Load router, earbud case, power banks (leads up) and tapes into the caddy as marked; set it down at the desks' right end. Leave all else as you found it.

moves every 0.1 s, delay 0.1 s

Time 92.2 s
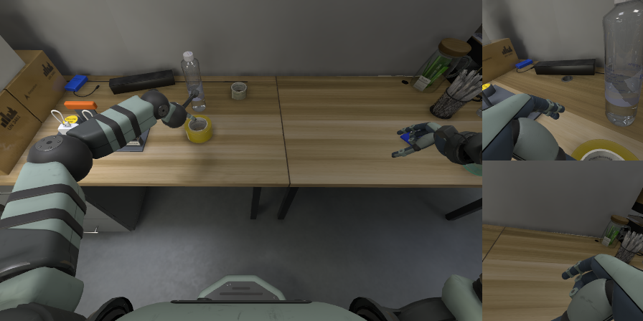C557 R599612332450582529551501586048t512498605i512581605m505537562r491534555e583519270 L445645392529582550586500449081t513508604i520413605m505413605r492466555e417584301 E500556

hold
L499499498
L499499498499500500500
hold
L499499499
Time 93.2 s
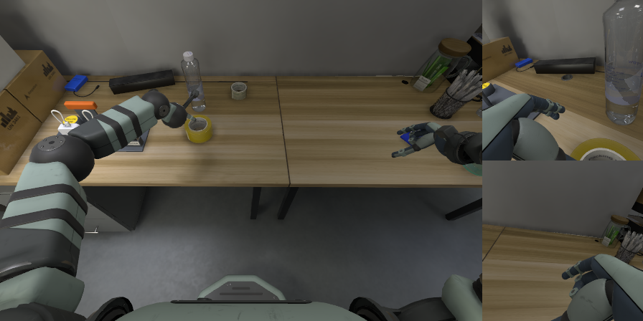C557 R599612333450582529551501586048t512498605i512581605m505537562r491534555e583519271 L446648393530582549586500449076t513504604i520417606m505416605r492466555e419585301 E500556

L503525507t500490500i500510500m500510501
L504523505t500489500i500510500m500511501
L502519504t500494500i500505500m500511500
L501512503t500494500i500504500m500505500
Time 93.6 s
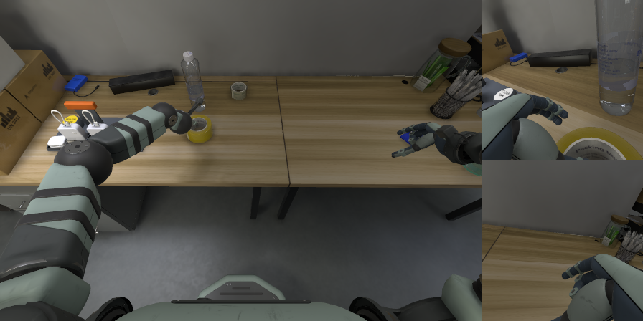C557 R599612332450582529551501586048t512498605i512581605m505537562r491534555e583519270 L447657396530582549586500449052t513493604i520428605m505428606r492466555e425590302 E500556

L500508501t500499500i500501500m500500499
Lt500487499i500507500m500505499r500500499
L500500499t500499500i500501500m500502500r500501500
Lt500496500i500502500m500502500
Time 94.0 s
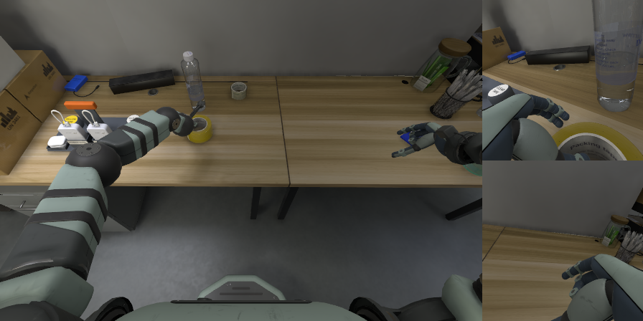C557 R599612332450582529551501586048t512498605i512581605m505537562r491534555e583519270 L447660397530582549586500449040t513485604i520432605m505433605r492466555e427592302 E500556

Lt500504501r500500501
Lt500503500r500500501
Lt500499500i500502500m500502500
Lt500494500i500505500m500505500
Lt500491500i500508500m500508500
Lt500489500i500510500m500510500
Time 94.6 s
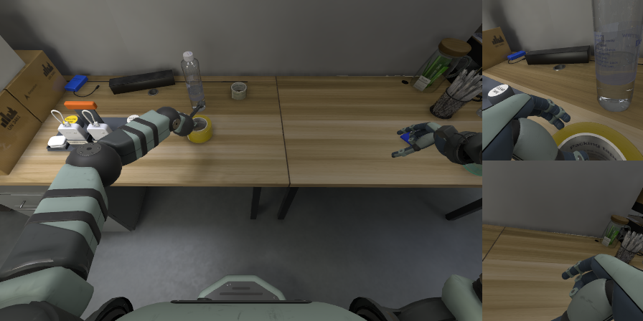C557 R599612333450582529551501586048t512498605i512581605m505537562r491534555e583519270 L447660397530582549586500449035t513484605i520436606m505437605r492466555e427592302 E500556

Lt500489500i500511500m500511500
Lt500490500i500511500m500511500
Lt500497499i500503499m500502499
Lt501487495i499506497m500505497r500500498
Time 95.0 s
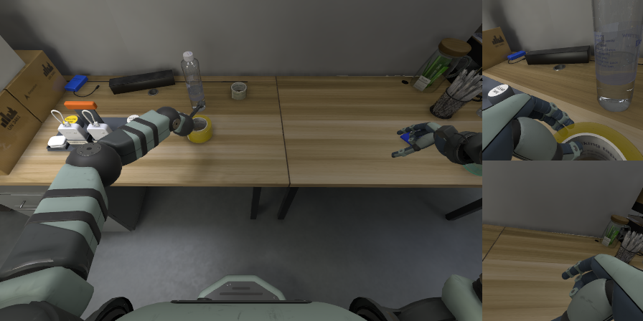C557 R599612333450582529551501586048t512498605i512581605m505537562r491534555e583519270 L447660397530582549586500449016t513475605i520447606m505446606r492466555e427592302 E500556

Lt502479491i498509496m499509495
Lt502479491r500500498
Lt502480492i499510497m499510496r500500498
L499498498r500500498
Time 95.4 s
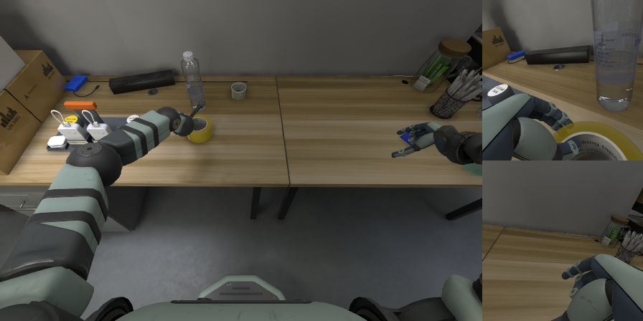C557 R599612332450582529551501586048t512498605i512581605m505537562r491534555e583519270 L447660397530582549586500449013t513472603i519447605m505446604r492466553e427592302 E500556

L499496498t502481493r500500498
L499492499r500500498
L499487499
L499475498t503480492r500500498
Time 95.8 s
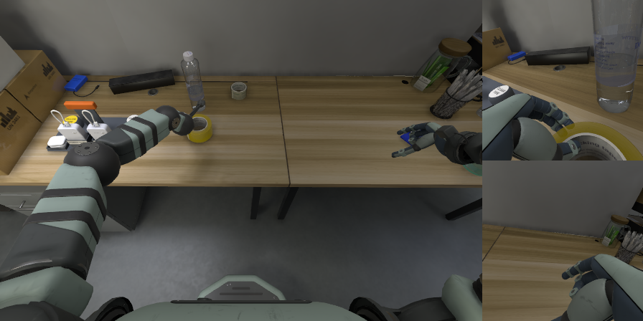C557 R599612332450582529551501586048t512498605i512581605m505537562r491534555e583519270 L447657396530582549586500449013t512473604i520449604m504447604r492466550e426590302 E500556

L500462497t504478491m500510496r500500498
L499449497t505475488i498510496m500512495e489479500
L499443496t506472487i498512496m500513495r500499498
L499440495500502500500t506471486m500514494
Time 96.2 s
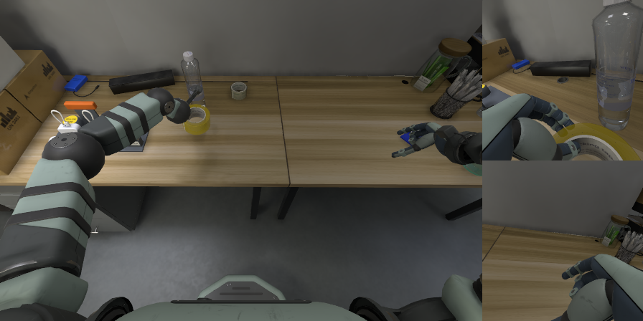C557 R599612332450582529551501586048t512498605i512581605m505537562r491534555e583519270 L447639396529582550586500449012t511473604i519449604m505447604r492466548e421582302 E500556

L501440494500503500500
L501443491500504500500i498513495r500499499
L502449487500506500500
L501464485500507500500
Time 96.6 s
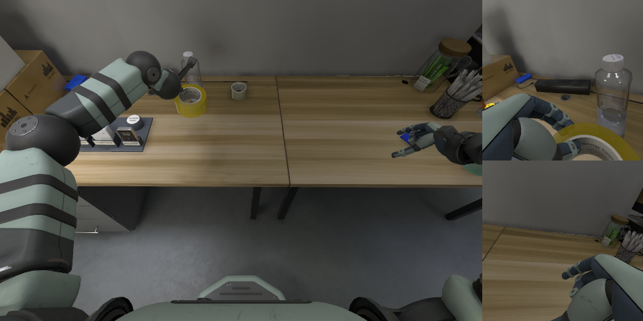C557 R599612332450582529551501586048t512498605i512581605m505537562r491534555e583519270 L448616393532582548583501444012t511473604i520449605m506447604r492465547e416570301 E500556

L501480486499506500500
L501493491
L500497497500501499500t507471485i498512495r500499500
hold
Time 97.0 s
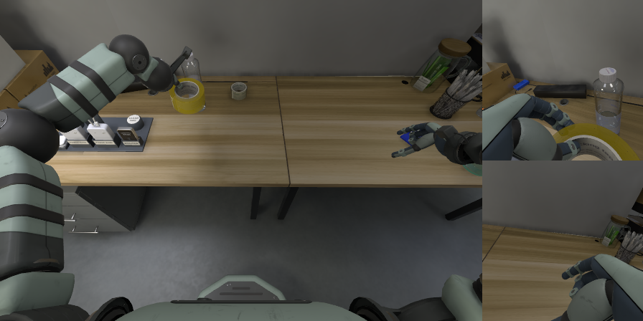C557 R599612332450582529551501586048t512498605i512581605m505537562r491534555e583519270 L449611390535582546580500439012t512473604i520449605m506447604r492464547e413567299 E500556

L500499499
hold
hold
B501502501
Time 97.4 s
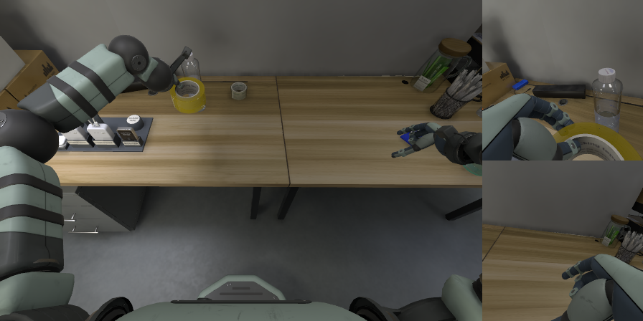C557 R599612332450582529551501586048t512498605i512581605m505537562r491534555e583519270 L449611390535582546579500439012t512472604i520449605m506447604r492464547e413567299 E500556

B505508503
B510517507
B515527512
B520536516
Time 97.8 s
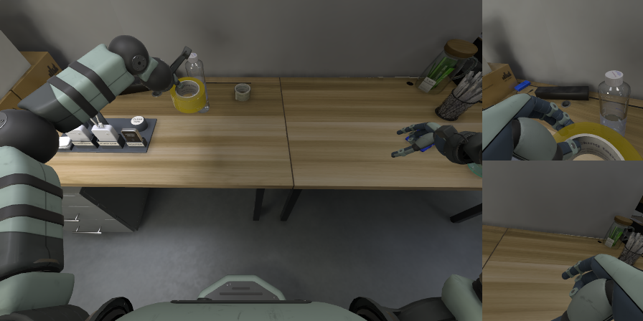C557 R598612333450582529551501586048t512498605i512581605m505537562r491534555e581519271 L448611390535582546580500439012t512472604i520449605m506447604r492464547e411568300 E500556

B524544519
B528550522
B530555524
B533558525
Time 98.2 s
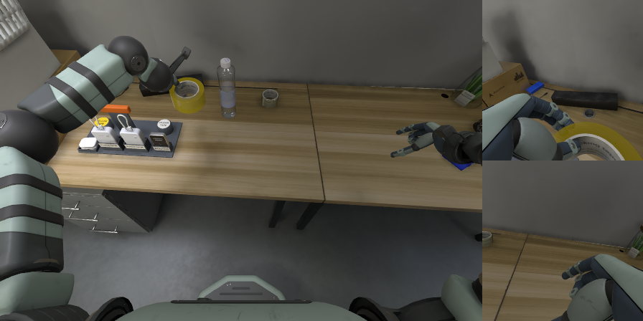C557 R598612333450582529551501586048t512498605i512581605m505537562r491534555e582519271 L448611390535582546580500439012t512472604i520449605m506447604r492464547e412568299 E500556

B534561526
Lt507471486m498515493 B534562527
B534562528
B533560527
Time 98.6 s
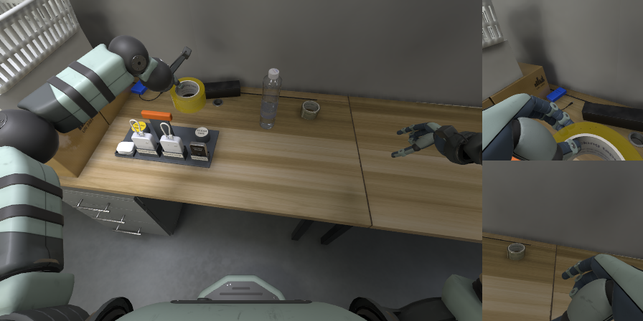C557 R599612332450582529551501586048t512498605i512581605m505537562r491534555e583519270 L449612389535582546579500439012t513473604i520449605m506447604r492464547e413567299 E500556

B531556525
B528551522
B525545519
B521538516
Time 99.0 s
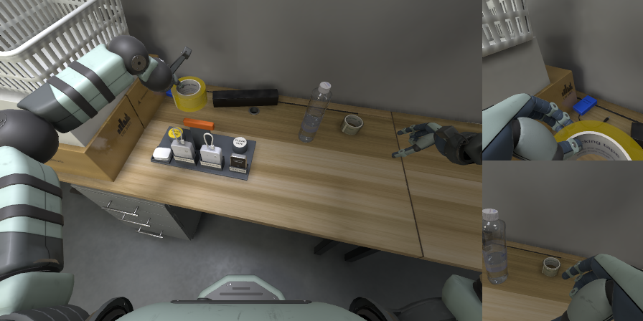C557 R599612332450582529551501586048t512498605i512581605m505537562r491534555e584519270 L449612389535582546579500439012t514473604i520448605m505448604r492464547e414567298 E500556

B516529513
B511520509
B506511505
hold
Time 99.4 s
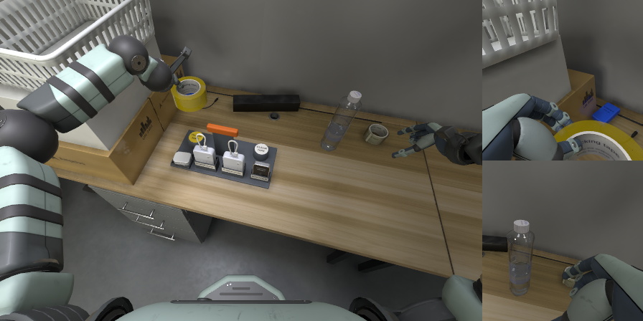C557 R599612332450582529551501586048t512498605i512581605m505537562r491534555e584519269 L449612389535581546579500439012t514473604i520448605m505448604r492464547e414567298 E500556

hold
hold
hold
Lt504471485m499513494
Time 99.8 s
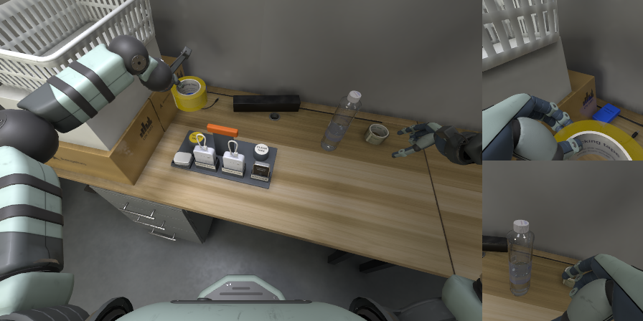C557 R598612332450582529551501586048t512498605i512581605m505537562r491534555e582519271 L449611390535582546579500439012t515473604i520448605m505448604r492464547e412567299 E500556

hold
hold
hold
hold
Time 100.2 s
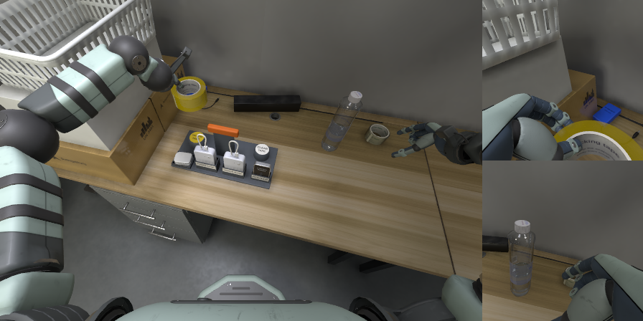C557 R599612332450582529551501586048t512498605i512581605m505537562r491534555e583519270 L449611390535582546579500439012t514473604i520448605m505448604r492464547e413567299 E500556

L499505497499501499500
L499513496499502499500
L499525494498504498500
L499534492497506497500
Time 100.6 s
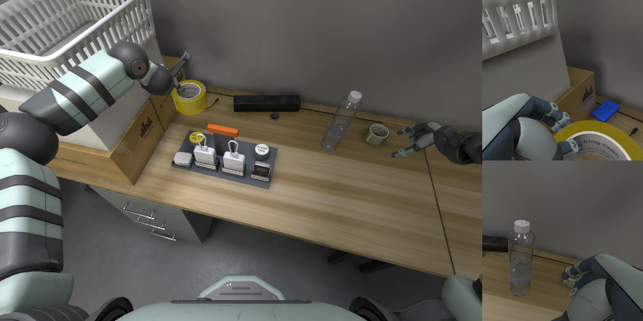C557 R599612332450582529551501586048t512498605i512581605m505537562r491534555e583519270 L449617389537582544578498437012t514473604i520448605m505448604r492464547e411570298 E500556

L498541490496506497500
L498543490496506498500
L499542492497505498500t503471486
L499540495497504498500e499521498
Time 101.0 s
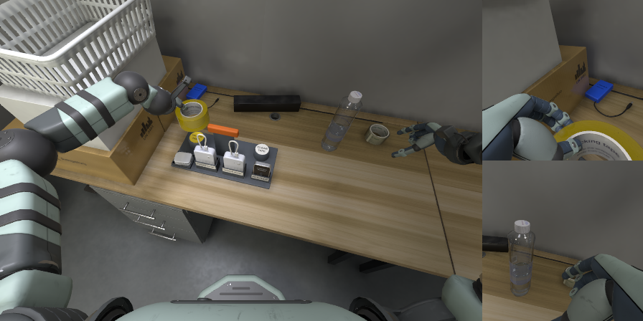C557 R599612332450582529551501586048t512498605i512581605m505537562r491534555e583519270 L449635385543583536572492431012t514473604i520448605m505448604r492464547e407577296 E500556

L500530497e501519499
L500519498e502512500
L500507499
hold
